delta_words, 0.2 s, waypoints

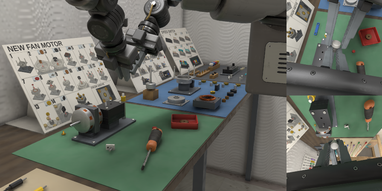R -44 152 863, -43 77 -47, 87 21 -45, 23. L -58 169 845, 15 76 63, 87 21 -45, 10. Base. Camera 345, 0 26 96, 100 1 0

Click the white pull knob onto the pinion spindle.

R right 0 close 23 L right 0 close 9 B500500500
